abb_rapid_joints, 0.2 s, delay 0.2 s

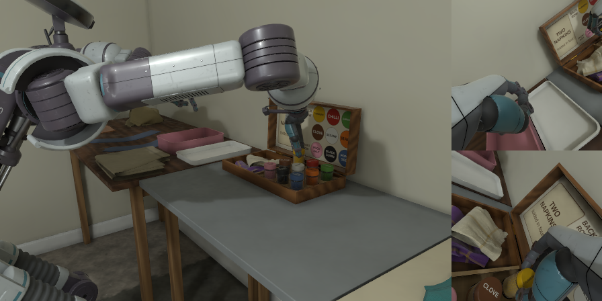R joints -42 132 60 94 90 -33 -2, 853 -218 102, 15 -11 -98, 68 73 2, 33, tips 21 31 153, 30 85 154, 6 84 155. L joints 149 74 -113 131 65 -60 55, 646 277 207, 8 -1 -100, -98 17 -8, 0, tips 44 -96 117, 41 -136 150, 8 -50 80. Torso joints 370. Base. Camera -131 -1148 497, 56 78 -28, 81 -59 -4
T_ROB_R: MoveAbsJ [-41.7,131.8,60.1,94.5,89.9,-33.1,-2.1], vmax, fine, tool0;
T_ROB_R: g_MoveTo 33.4;
T_ROB_R: Set_thumb [21.2,30.7,153.0];
T_ROB_R: Set_index [30.0,84.6,154.4];
T_ROB_R: Set_middle [5.7,84.3,154.7];
T_ROB_L: MoveAbsJ [148.7,73.9,-113.0,130.6,64.7,-60.0,54.6], vmax, fine, tool0;
T_ROB_L: g_MoveTo 0.0;
T_ROB_L: Set_thumb [43.9,-95.6,116.6];
T_ROB_L: Set_index [40.6,-136.5,149.9];
T_ROB_L: Set_middle [7.7,-49.9,80.3];
Set_torso [369.6];
Set_base [0.0,0.0,0.0];

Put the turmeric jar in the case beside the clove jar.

T_ROB_R: MoveAbsJ [-42.8,132.2,59.3,94.2,88.7,-31.5,-1.4], vmax, fine, tool0;
T_ROB_R: g_MoveTo 17.9;
T_ROB_R: Set_thumb [22.2,48.6,149.0];
T_ROB_R: Set_index [29.6,74.2,151.6];
T_ROB_R: Set_middle [5.6,77.4,152.6];
T_ROB_L: Set_thumb [43.8,-95.5,116.6];
T_ROB_L: Set_index [41.1,-135.6,149.9];
T_ROB_L: Set_middle [7.7,-49.9,80.0];
Set_base [0.1,0.0,0.0];
